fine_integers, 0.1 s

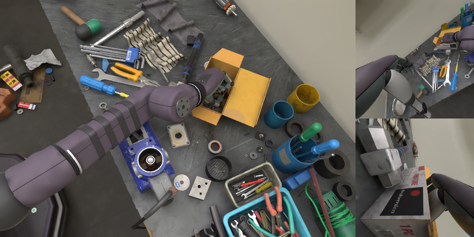R 971 -148 27, 61 -32 -72, 65 73 22, 0, tips 16 31 121, 17 53 123, 7 36 70, -9 35 61, -23 34 55. L 611 175 333, 0 0 -100, -100 0 0, 114, tips 15 24 137, 21 -109 141, 4 -109 140, -13 -110 136, -28 -111 118. Camera 622 -392 690, 26 33 -91, 87 -49 7
97060,-14759,2687,9436,21878,-745,0,1581,3120,12106,1672,5329,12314,684,3643,6971,-885,3462,6118,-2256,3413,5524,61094,17473,33292,22200,-22208,-23,11420,1505,2439,13741,2105,-10924,14063,401,-10934,14050,-1255,-11002,13594,-2807,-11109,11814

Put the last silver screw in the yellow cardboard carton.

97061,-14767,2690,9435,21878,-745,675,1581,2420,12306,1572,5929,12314,684,3543,7271,-885,3362,6318,-2256,3313,5724,61086,17478,33293,22208,-22213,-8,11420,1505,2439,13741,2105,-10924,14062,401,-10934,14050,-1255,-11002,13594,-2807,-11110,11814
